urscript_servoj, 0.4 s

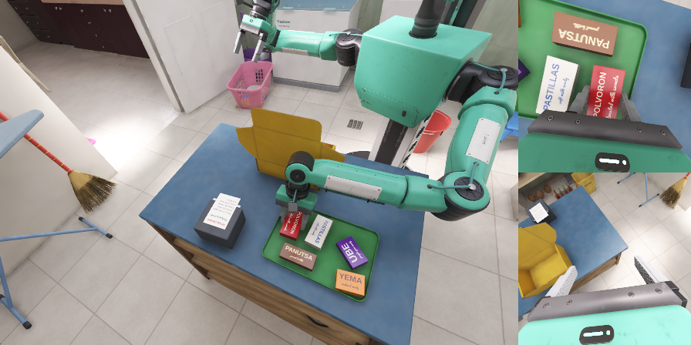R joints 71 76 -21 123 -94 107 39, 471 -431 1112, 61 0 -79, -1 -100 0, 110. L joints 81 18 -78 77 -118 95 82, 728 83 821, 27 13 -96, 44 -90 0, 55. Torso joints 476. Base. Camera 969 343 1508, -33 -55 -77, -77 62 -12
servoj([1.2311, 1.3216, -0.3706, 2.1446, -1.6384, 1.8653, 0.6826]) # right
rq_move(0) # right
servoj([1.4163, 0.3136, -1.3590, 1.3356, -2.0545, 1.6505, 1.4226]) # left
rq_move(129) # left
set_torso([0.476])
set_base([0.000, 0.000, 0.0000])

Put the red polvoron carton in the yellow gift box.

servoj([1.2320, 1.3212, -0.3704, 2.1454, -1.6380, 1.8662, 0.6835]) # right
servoj([1.4889, 0.3530, -1.3127, 1.4215, -1.9906, 1.7534, 1.4435]) # left
rq_move(137) # left
set_base([0.000, 0.000, -0.0004])
